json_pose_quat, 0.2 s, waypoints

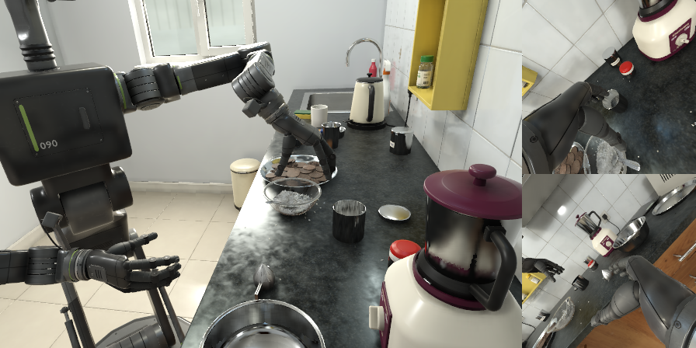R 395 88 996, -3 100 -9, 100 4 1, 96, tips 15 -11 123, 21 104 125, 4 104 125, -12 105 122, -28 100 105. L 464 411 1090, 0 0 -100, -74 -67 0, 96, tips 15 9 123, 21 -104 125, 4 -104 125, -12 -104 122, -28 -100 104. Camera 980 -40 1410, -76 50 -42, 57 82 -6
{"right": {"position": [0.395, 0.088, 0.996], "rotation": [0.484, -0.511, -0.532, -0.471], "gripper": 0.096, "thumb": [0.015, -0.011, 0.123], "index": [0.021, 0.104, 0.125], "middle": [0.004, 0.104, 0.125], "ring": [-0.012, 0.105, 0.122], "little": [-0.028, 0.100, 0.105]}, "left": {"position": [0.464, 0.411, 1.090], "rotation": [0.001, -0.915, 0.404, 0.000], "gripper": 0.096, "thumb": [0.015, 0.009, 0.123], "index": [0.021, -0.104, 0.125], "middle": [0.004, -0.104, 0.125], "ring": [-0.012, -0.104, 0.122], "little": [-0.028, -0.100, 0.104]}}

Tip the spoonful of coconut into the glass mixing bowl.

{"done": true}
